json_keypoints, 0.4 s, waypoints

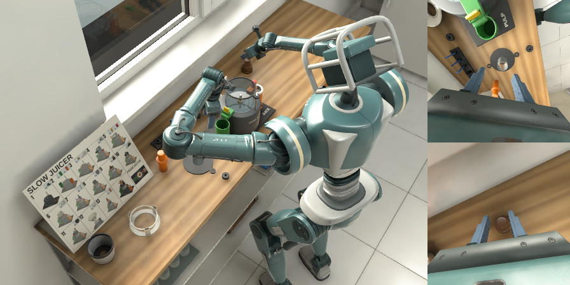R 739 -166 878, 64 6 -76, 11 -99 1, 40. L 403 262 1003, 3 8 -100, -95 31 -1, 59. Base. Camera -565 865 2271, 53 -34 -78, -55 -84 0
{"right": {"points": [661.3, -173.7, 969.4, 735.5, -136.6, 877.7, 741.8, -196.1, 878.2]}, "left": {"points": [399.1, 252.5, 1122.3, 365.2, 274.1, 1002.5, 440.4, 249.2, 1002.9]}, "base": [0.0, 0.0, 0.000]}

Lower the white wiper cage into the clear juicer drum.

{"right": {"points": [661.3, -173.7, 969.5, 735.4, -136.6, 877.7, 741.7, -196.1, 878.3]}, "left": {"points": [352.5, 390.4, 1067.4, 316.7, 407.3, 947.4, 393.1, 386.6, 947.8]}}
